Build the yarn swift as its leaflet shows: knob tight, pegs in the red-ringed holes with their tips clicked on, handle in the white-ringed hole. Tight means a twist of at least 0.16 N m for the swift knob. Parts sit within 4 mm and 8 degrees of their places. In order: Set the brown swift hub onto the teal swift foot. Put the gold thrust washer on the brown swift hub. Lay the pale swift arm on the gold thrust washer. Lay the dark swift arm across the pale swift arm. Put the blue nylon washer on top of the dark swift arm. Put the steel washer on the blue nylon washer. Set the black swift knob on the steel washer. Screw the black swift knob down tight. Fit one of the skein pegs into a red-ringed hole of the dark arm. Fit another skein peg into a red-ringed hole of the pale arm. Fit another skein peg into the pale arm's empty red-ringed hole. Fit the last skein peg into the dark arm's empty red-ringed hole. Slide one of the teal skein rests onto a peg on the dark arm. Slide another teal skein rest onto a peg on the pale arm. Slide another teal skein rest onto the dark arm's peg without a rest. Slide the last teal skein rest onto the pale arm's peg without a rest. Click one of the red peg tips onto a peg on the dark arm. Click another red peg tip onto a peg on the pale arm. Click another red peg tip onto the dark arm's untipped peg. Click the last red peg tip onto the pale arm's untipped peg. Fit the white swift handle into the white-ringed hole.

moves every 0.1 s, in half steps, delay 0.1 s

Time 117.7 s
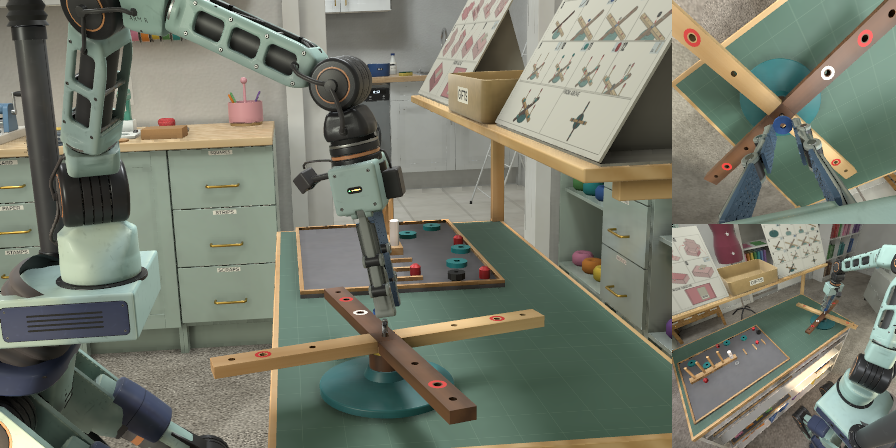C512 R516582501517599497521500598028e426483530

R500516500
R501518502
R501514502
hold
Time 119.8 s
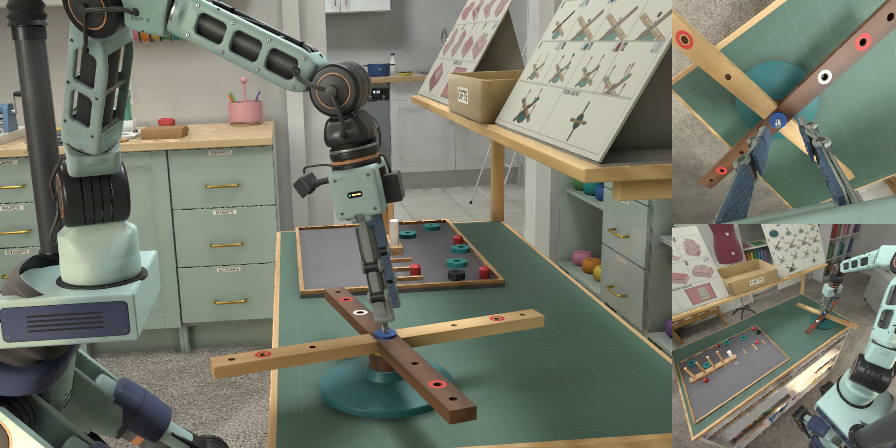C512 R515582505517599497520499598044e425482532

R496466598500492504500e487474545
R496482607500492504500e491478545
R496494612502492504500
R497504609503492505500
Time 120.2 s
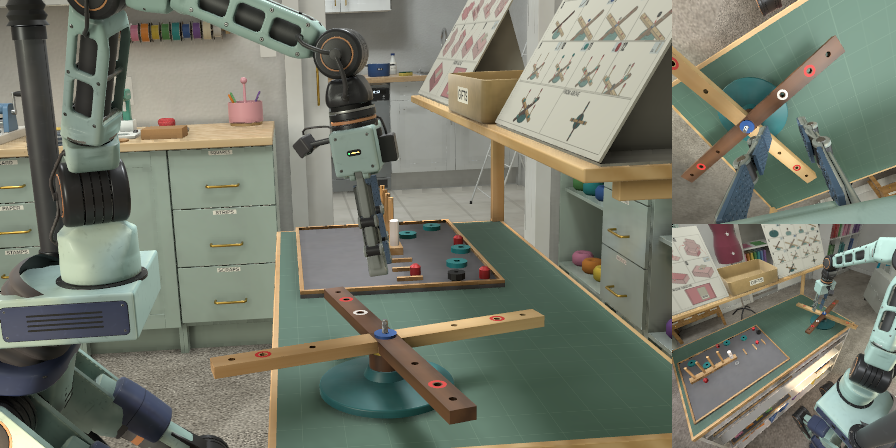C512 R514574525514599498515500599044e423476542

R500508610503492505500
R501512612502490504500
R501514607502492504500
R501516607502492504500e519502515
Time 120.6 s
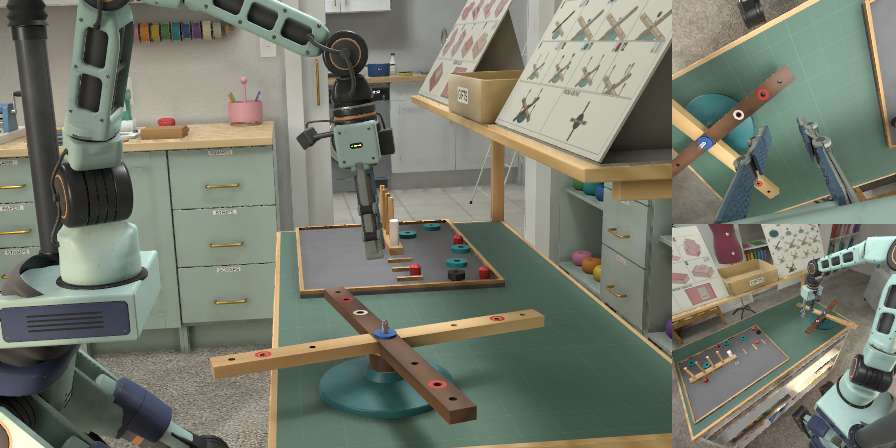C512 R513575549511599499508500600044e424473550

R503518606502492504500e523504511
R504520606501492502500e531506511
R505522607501492502497
R505524607502492504500
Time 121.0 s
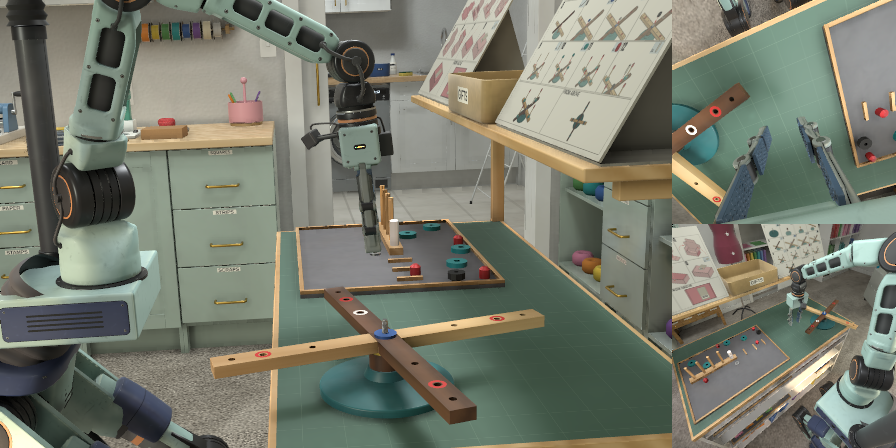C512 R513580575509600500502500600044e431474555

R504524606502492504500
R505524607501492502500
R505522607501492502500
R505524610501492502500e556526525
